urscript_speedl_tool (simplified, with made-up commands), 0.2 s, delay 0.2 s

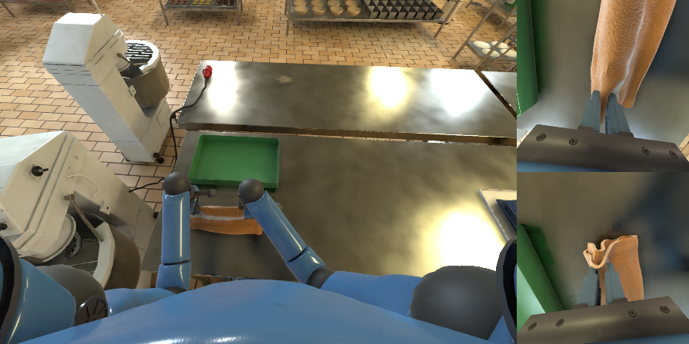R -21 766 304, 1 100 9, -6 9 -99, 13. L -243 765 320, 0 100 7, -6 7 -100, 14. Base. Head 0 57. Camera 830, 0 84 54, 100 0 0

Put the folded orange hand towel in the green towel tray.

right: speedl(in_tool([0.002, -0.095, -0.088, 0.29, 0.01, -0.01]), a=5)
right: rq_move(235)
left: speedl(in_tool([0.002, -0.097, -0.089, 0.29, -0.01, 0.00]), a=5)
left: rq_move(233)
set_base([0.000, 0.000, 0.00])
set_head([0.00, 0.00])
